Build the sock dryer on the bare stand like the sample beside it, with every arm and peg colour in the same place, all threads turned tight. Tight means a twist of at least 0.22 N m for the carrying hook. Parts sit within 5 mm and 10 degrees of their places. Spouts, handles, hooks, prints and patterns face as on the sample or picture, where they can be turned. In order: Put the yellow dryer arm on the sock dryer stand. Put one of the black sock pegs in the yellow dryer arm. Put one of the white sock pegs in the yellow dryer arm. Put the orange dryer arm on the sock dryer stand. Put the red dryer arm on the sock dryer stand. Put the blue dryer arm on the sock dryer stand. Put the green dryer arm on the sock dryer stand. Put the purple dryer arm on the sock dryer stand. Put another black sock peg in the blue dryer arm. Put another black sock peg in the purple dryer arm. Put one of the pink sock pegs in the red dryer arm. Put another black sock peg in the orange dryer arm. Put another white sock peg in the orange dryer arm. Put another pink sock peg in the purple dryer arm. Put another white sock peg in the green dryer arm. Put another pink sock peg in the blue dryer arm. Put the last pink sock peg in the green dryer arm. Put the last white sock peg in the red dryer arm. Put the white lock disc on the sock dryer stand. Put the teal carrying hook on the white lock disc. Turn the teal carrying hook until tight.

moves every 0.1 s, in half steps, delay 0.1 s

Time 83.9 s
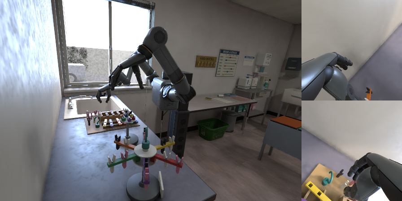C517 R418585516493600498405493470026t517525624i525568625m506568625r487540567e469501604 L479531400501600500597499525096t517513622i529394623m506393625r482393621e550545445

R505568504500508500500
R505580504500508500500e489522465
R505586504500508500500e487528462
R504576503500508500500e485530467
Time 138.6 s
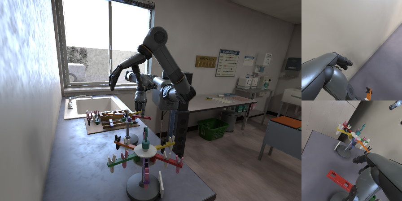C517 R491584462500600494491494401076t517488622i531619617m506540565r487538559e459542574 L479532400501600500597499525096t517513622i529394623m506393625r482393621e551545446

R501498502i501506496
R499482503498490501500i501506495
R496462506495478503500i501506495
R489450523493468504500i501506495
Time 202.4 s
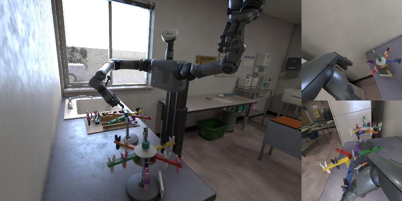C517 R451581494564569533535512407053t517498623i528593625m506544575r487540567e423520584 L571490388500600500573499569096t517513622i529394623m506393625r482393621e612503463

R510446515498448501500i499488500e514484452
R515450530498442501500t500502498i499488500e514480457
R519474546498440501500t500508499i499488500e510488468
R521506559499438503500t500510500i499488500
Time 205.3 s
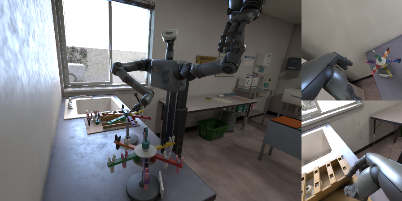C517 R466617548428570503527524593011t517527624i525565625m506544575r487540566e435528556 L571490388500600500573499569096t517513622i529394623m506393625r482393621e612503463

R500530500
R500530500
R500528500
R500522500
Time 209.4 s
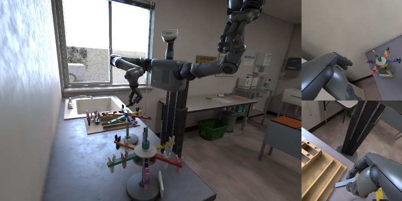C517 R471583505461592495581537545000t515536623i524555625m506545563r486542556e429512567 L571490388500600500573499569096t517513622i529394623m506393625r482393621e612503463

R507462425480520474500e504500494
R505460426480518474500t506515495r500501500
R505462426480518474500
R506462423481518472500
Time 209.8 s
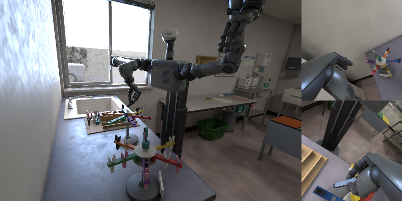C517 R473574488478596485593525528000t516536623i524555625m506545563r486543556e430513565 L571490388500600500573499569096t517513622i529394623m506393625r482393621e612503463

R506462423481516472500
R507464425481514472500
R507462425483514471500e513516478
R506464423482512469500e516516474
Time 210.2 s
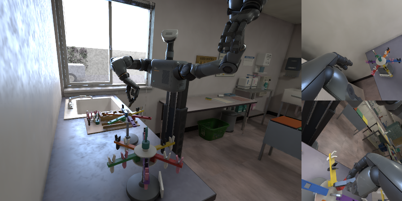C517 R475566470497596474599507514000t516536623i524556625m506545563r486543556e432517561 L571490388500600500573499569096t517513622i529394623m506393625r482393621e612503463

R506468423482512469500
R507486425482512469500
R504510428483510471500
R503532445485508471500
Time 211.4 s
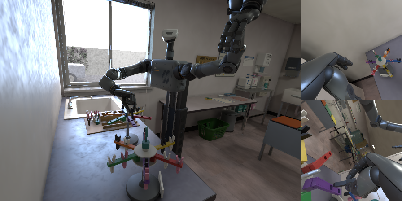C517 R478574446531581451594466504000t516536623i524555625m506545563r486543556e441537552 L571490388500600500573499569096t517513622i529394623m506393625r482393621e612503463

R501500502499500503500
R503500501496502509500
R503502501493502513500
R501504502496502509500
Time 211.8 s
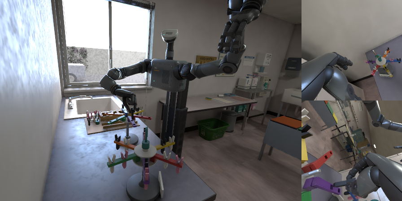C517 R478574446527581449595470503000t516536623i524555625m506545563r486543556e440537553 L571490388500600501573499569096t517513622i529394623m506393625r482393621e612503463

R501506502498500505500
R500510500
R500510500500500500500
R501510502
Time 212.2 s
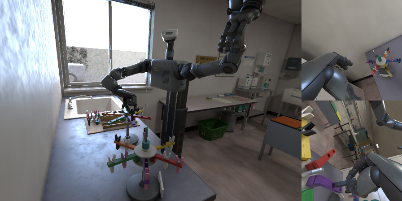C517 R478576446524582448596474504000t516536623i524555625m506545563r486543556e439537554 L571490388500600500573499569096t517513622i529394623m506393625r482393621e612503463

R501506502
hold
hold
R498508501
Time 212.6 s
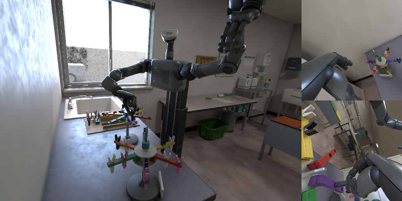C517 R478577446524582448596474504000t516536623i524555625m506545563r486543556e440537554 L571490388500600500573499569096t517513622i529394623m506393625r482393621e612503463

R498518501
R498526501
R498528501
R499526503
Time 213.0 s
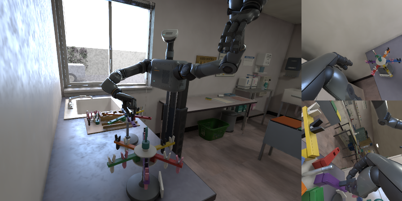C517 R478581446524582448596473504000t516536623i524555625m506545563r486543556e440539554 L571490388500600500573499569096t517513622i529394623m506393625r482393621e612503463

R501522502e502504499
R501516502
R498508501
hold
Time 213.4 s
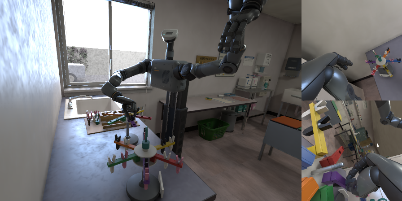C517 R478586446524582448596474504000t516536623i524555625m506545563r486543556e441541554 L571490388500600500573499569096t517513622i529394623m506393625r482393621e612503463

hold
hold
Rt503508498i499492497
R500500500t501500500i500499500
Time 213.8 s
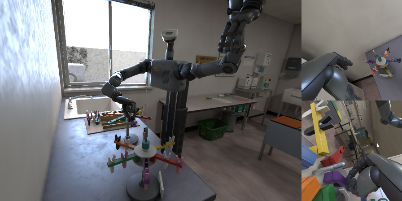C517 R478586446524582448596474504000t516536623i524556625m506545563r486543556e441541554 L571490388500600500573499569096t517513622i529394623m506393625r482393621e612503463

Rt500499500i500501500
Rt500498500i500501500
Rt500498500i500502500
Rt500497500i500502500
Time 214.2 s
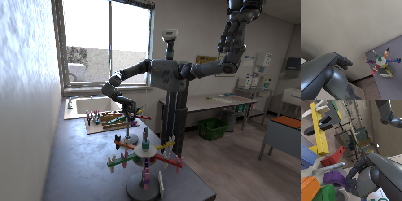C517 R478586446524582448596474504001t516534624i524558625m506545563r486543556e441541554 L571490388500600500573499569096t517513622i529394623m506393625r482393621e612503463

Rt501493500i501507500m500499504r500498504
Rt501492500m500499507r500497506
Rt501496500m500498507r500497507
Rm500500506r500499506
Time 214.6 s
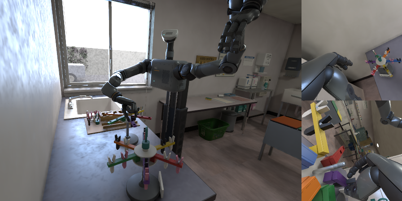C517 R478586446524582448596474504010t517527624i525564625m506543569r487541561e441541554 L571490388500600500573499569096t517513622i529394623m506393625r482393621e612503463

Rm500501505r500500504
hold
Rr500500501
Rm500500501r500500501
hold
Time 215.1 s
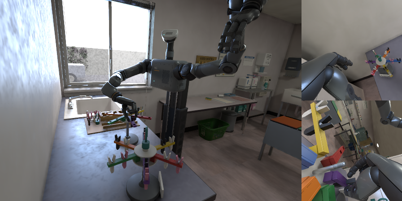C517 R478586446524582448596474504011t517527624i525565625m506544575r487540566e441541554 L571490388500600500573499569096t517513622i529394623m506393625r482393621e612503463

hold
R494478514t500495500i501505500
R485458528502502499500t500494500i501506500
R475446535503510496500
R463442541505518493500e456474559
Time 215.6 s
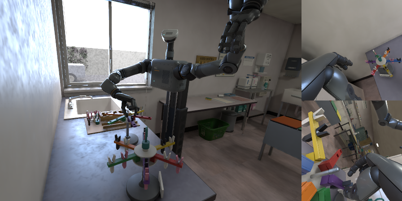C517 R475580450524582448596473502017t517523624i526570625m506544575r487540567e438540557 L572490388500600501573499569096t517513622i529394623m506393625r482393621e612503463

R441458557509526491500e451476576
R425480572511530490500e453484593
R418494578512530489500e462488602
R415498579512532489500e470482596
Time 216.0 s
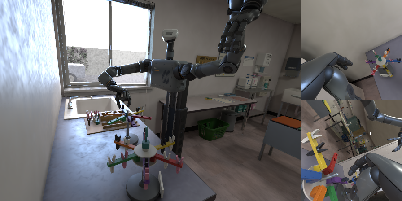C517 R462573463518584449593468480019t517522624i526571625m506544575r487540567e427535574 L571490388500600501573499569096t517513622i529394623m506393625r482393621e612503463

R417502579513532491500
R418506578516530492500
R417512576517530494500
R417518574517530494500e499474577
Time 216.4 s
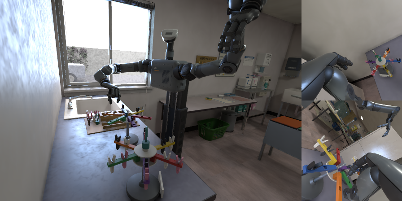C517 R443574481512588455582466455019t517522624i526571625m506544575r487540567e422531596 L571490388500600501573499569096t517513622i529394623m506393625r482393621e612503463

R417524574517530494500e502472566
R418528573517530494500e507480562
R418536573518530495500e509480556
R422540571519530497500
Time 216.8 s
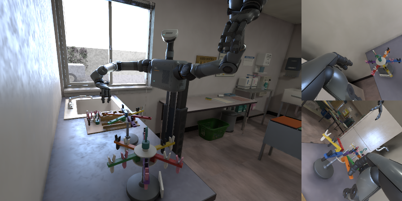C517 R424579498507593464567469432019t517522624i526571625m506544575r487540567e423526611 L571490388500600500573499569096t517513622i529394623m506393625r482393621e612503463

R421542570521530496500
R421542570521528496500
R421542570521528498500
R421542570522528500500e505486518
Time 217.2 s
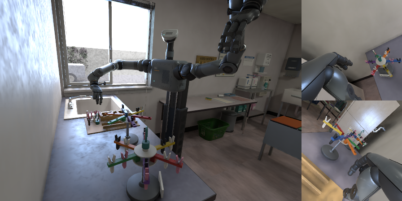C517 R406589514503597478549479415019t517521624i526571625m506544575r487540567e425523620 L571490388500600500573499569096t517513622i529394623m506393625r482393621e612503463

R423542569522528500500e504488512
R427540564521526501500e503496505
R440542553518522500500e500502500
R456542538516518501500
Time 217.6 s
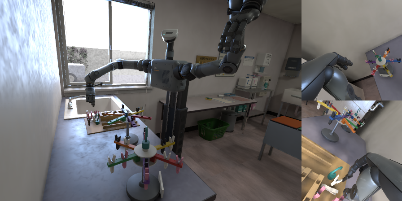C517 R390598530500600493530494405019t517521624i526571625m506544575r487540567e426522623 L571490388500600500573499569096t517513622i529394623m506393625r482393621e612503463

R474542520512512501500
R490538507507506501500
R498524501
R500508500
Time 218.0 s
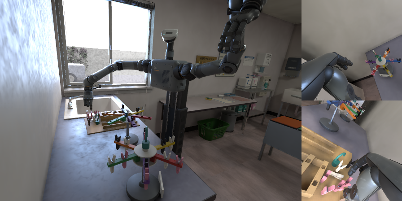C517 R385607534500600501523501403019t517521624i526571625m506544575r487540567e425524621 L571490388500600500573499569096t517513622i529394623m506393625r482393621e612503463

hold
hold
R503508501500502500500
R503518501
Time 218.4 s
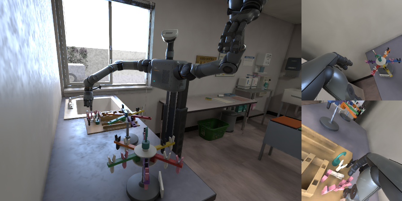C517 R385607534499600501522501403019t517521624i526571625m506544575r487540567e425525621 L571490388500600500573499569096t517513622i529394623m506393625r482393621e612503463

R503526501
R500530500
R498530501
R500528500
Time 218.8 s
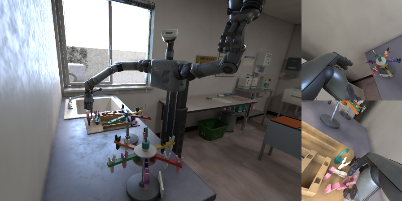C517 R385613534500600501522501402019t517521624i526571625m506544575r487540567e425527620 L571490388500600500573499569096t517513622i529394623m506393625r482393621e612503463

R501522502
R501516502
R500508500
hold
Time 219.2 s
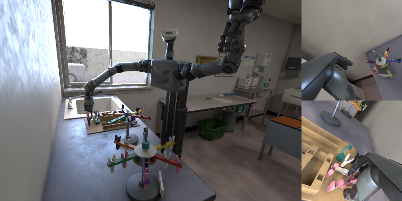C517 R385618534500600501522501402019t517521624i526571625m506544575r487540567e425530619 L571490388500600500573499569096t517513622i529394623m506393625r482393621e612503463

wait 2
Rt500506500i499494500
R500500500
Ri499494500
Rt500504500i499494500
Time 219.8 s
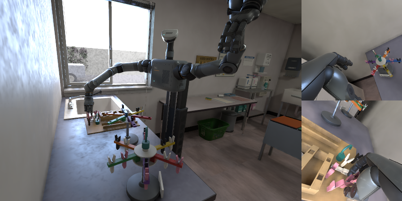C517 R385618534500600501522501402012t517526624i525566625m506544575r487540567e425530619 L571490388500600500573499569096t517513622i529394623m506393625r482393621e612503463

Rt500504500i500494500
Ri499494500
Ri500496498
Rt501507498i499492497m500500498r500500498
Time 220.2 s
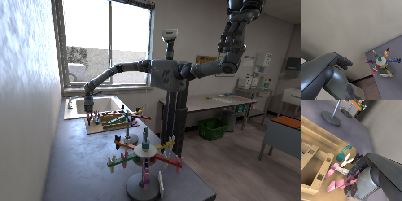C517 R385618534500600501522501402008t516528624i525562626m506544575r487540567e425530619 L571490388500600500573499569096t517513622i529394623m506393625r482393621e612503463

Rt502513496i499488495m500500497r500500497
hold
Rt502513496i499487495m500500497r500500497
Rm500500497r500500497
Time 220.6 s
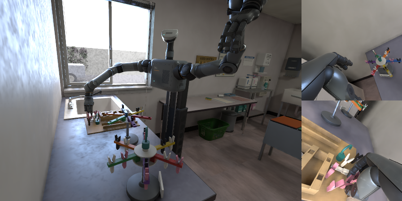C517 R385618534500600501522501402006t516530623i525561625m506544572r487540564e425530619 L571490388500600500573499569096t517513622i529394623m506393625r482393621e612503463

Rm500500497
Rm500500497r500500497
hold
R500486500t504513497i499487496m500500497r500501497
R501460502
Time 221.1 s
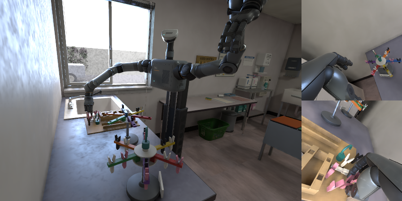C517 R385618534500600501522501402006t515530623i525560625m506544568r487540560e425530619 L571490388500600500573499569096t517513622i529394623m506393625r482393621e612503463

R503434501m500500497r500501498e501460515
R505414497500496500500
R524406485500490500500
R553408468500482500500m500501498r500501499
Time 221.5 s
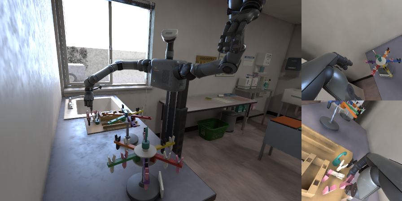C517 R386605534499600501523501403006t516530623i525561625m506544565r487541557e425523622 L571490388500600500573499569096t517513622i529394623m506393625r482393621e612503463

R574412456501480502500
R580416450501480502500
R583418447500478500500e497472486
R587424446500478500500e494474474
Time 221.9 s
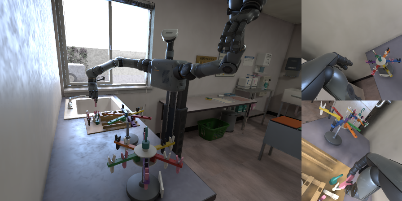C517 R400585525498600501536502407007t516530623i525561625m506545563r486542556e426516623 L571490388501600500573499569096t517513622i529394623m506393625r482393621e612503463

R591434445500478500500
R596444442500478500500
R601456437500478500500
R604468436500478500500
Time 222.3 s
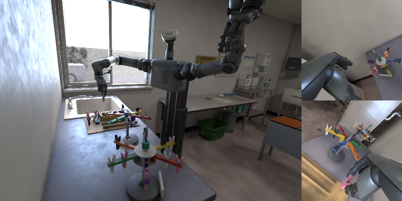C517 R420570513497600501552502414007t516530623i525561625m506545563r486542556e424512617 L571490388501600500573499569096t517513622i529394623m506393625r482393621e612503463

R606482435500478500500e488502432
R606492435500480500500e491500426
R608500434500480500500e496504417
R608502434498478501500
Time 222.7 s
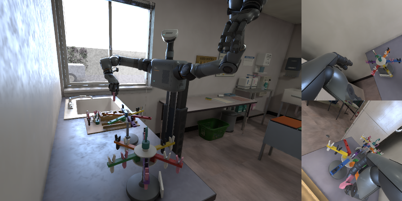C517 R444565498496600501565503424007t516530623i525561625m506545563r486542556e422512602 L571490388500600500573499569096t517513622i529394623m506393625r482393621e612503463

R608502434498478501500
R609504433500478500500
R608504434500478500500e525508395
R609504433498480501500e535502397
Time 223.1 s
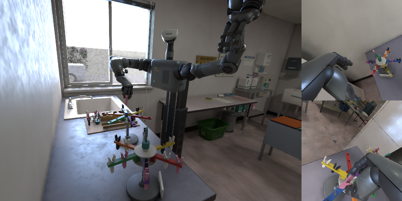C517 R467566483496600500577503436007t516530623i525561625m506545563r486542556e424515581 L571490388501600500573499569096t517513622i529394623m506393625r482393621e612503463

R608504434498480501500e545500399
R603504438500480500500
R593504444498482501500
R577510454498484501500
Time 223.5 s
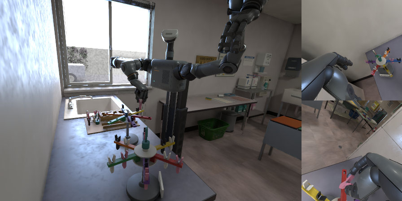C517 R491567468495600500586504449007t516530623i525561625m506545563r486542556e434516558 L571490388500600500573499569096t517513622i529394623m506393625r482393621e612503463

R553522468498488501500
R526532485498492501500
R507530496
hold
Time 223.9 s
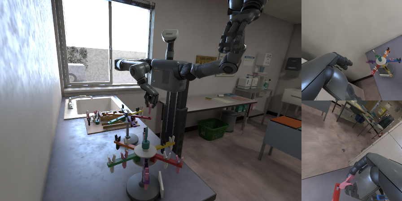C517 R504572461494600499591505458007t516530623i525561625m506545563r486542556e443519547 L572490388500600500573499569096t517513622i529394623m506393625r482393621e612503463

R498502501499500498500
hold
hold
R501504497502498499500
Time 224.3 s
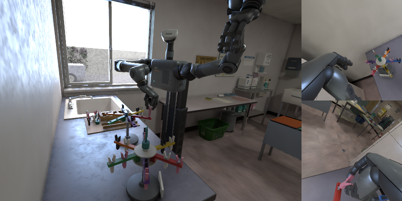C517 R504574461495600499591504458007t516530623i525561625m506545563r486542556e443520547 L571490388500600500573499569096t517513622i529394623m506393625r482393621e612503463

R498508496502496499500
R499510498
R500510500
R500510500
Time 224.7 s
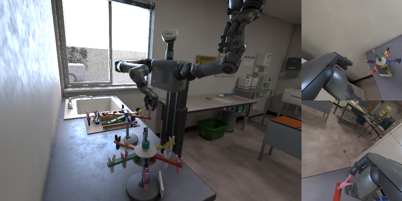C517 R504575460495600500592504460007t516530623i525561625m506545563r486542556e444521546 L571490388500600501573499569096t517513622i529394623m506393625r482393621e612503463

R498508501t505513497i499486495
R499506503e501496497
hold
R500498500
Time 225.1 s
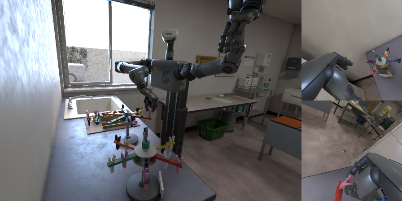C517 R504577460495600500592505460007t517529623i525561625m506545563r486542556e444522546 L571490388500600501573499569096t517513622i529394623m506393625r482393621e612503463

hold
R500498500502500499500
Rt502513496
R500504500500496500500
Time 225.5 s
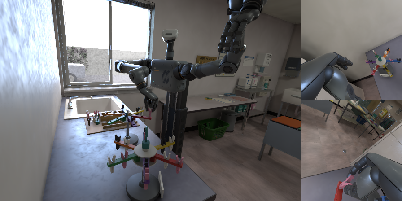C517 R504577460495600500592504460007t518529624i525561625m506545563r486542556e444521546 L571490388500600500573499569096t517513622i529394623m506393625r482393621e612503463

R500512500499488503500
R500520500499488503500
R500526500
R498528501
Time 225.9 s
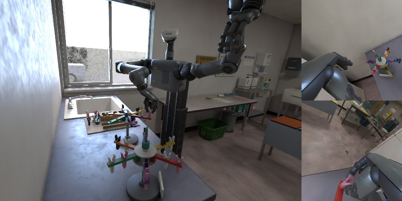C517 R504579460494600500594505466007t517529623i525561625m506545563r486542556e445523545 L571490388500600500573499569096t517513622i529394623m506393625r482393621e612503463

R498526501
R498520501
R498512501
R498506501
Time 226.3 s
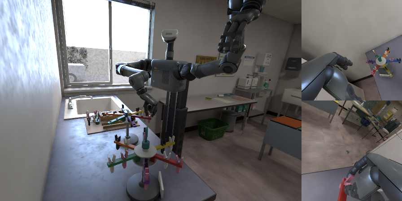C517 R503585460494600500594505466007t517529623i525561625m506545563r486542556e445526545 L571490388500600500573499569096t517513622i529394623m506393625r482393621e612503463

hold
R501500502
hold
hold
